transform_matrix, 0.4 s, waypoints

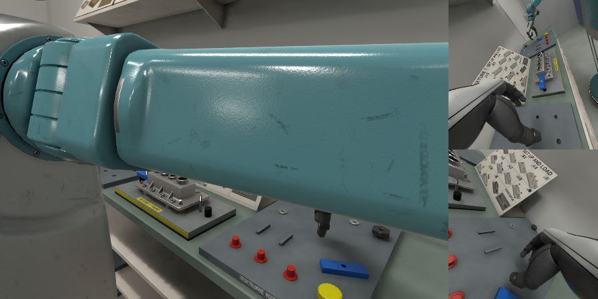R 425 -393 89, -1 4 -100, 96 29 0, 23, tips 15 20 124, 15 73 125, 6 43 74. L 476 348 206, 0 0 -100, -40 92 0, 65, tips 15 -7 125, 21 -87 125, 4 -87 125. Base. Camera -76 -456 355, 84 49 -25, 51 -86 4
right matrix: -0.290 0.957 -0.008 0.425 0.956 0.290 0.037 -0.393 0.037 0.003 -0.999 0.089; gripper: 0.023; thumb: 0.015 0.020 0.124; index: 0.015 0.073 0.125; middle: 0.006 0.043 0.074
left matrix: -0.915 -0.403 0.000 0.476 -0.403 0.915 -0.002 0.348 0.000 -0.002 -1.000 0.206; gripper: 0.065; thumb: 0.015 -0.007 0.125; index: 0.021 -0.087 0.125; middle: 0.004 -0.087 0.125
base: 0.000 0.000 0.000

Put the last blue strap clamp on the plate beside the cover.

right matrix: -0.352 0.936 -0.002 0.394 0.936 0.352 0.009 -0.446 0.009 0.001 -1.000 0.054; middle: 0.006 0.044 0.074
left matrix: -0.915 -0.403 0.000 0.476 -0.403 0.915 -0.001 0.348 0.000 -0.001 -1.000 0.206; gripper: 0.066; index: 0.021 -0.088 0.125
